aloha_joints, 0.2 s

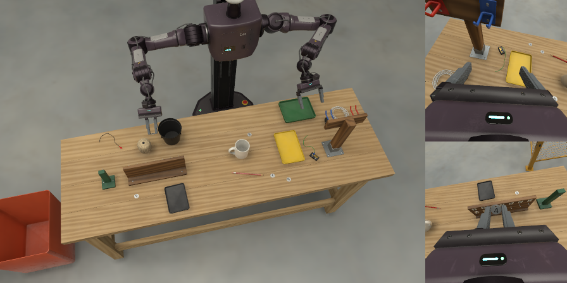R joints 140 98 -121 103 -60 -10 -83, 551 -521 275, 76 -7 -65, -9 -100 0, 24. L joints 51 83 -42 129 -65 -36 -48, 526 330 225, 76 11 -64, 14 -99 0, 110. Torso joints 730. Base. Camera 1425 -404 1729, -46 10 -88, 21 98 0
[0.898, 1.440, -0.735, 2.255, -1.140, -0.621, -0.845, 1.00, 2.439, 1.703, -2.112, 1.790, -1.043, -0.180, -1.457, 0.22, 0.730, 0.000, 0.000, 0.000]

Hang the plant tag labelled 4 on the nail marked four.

[0.899, 1.440, -0.735, 2.255, -1.140, -0.621, -0.845, 1.00, 2.348, 1.727, -2.170, 1.725, -0.881, -0.132, -1.569, 0.17, 0.730, 0.000, 0.000, 0.000]
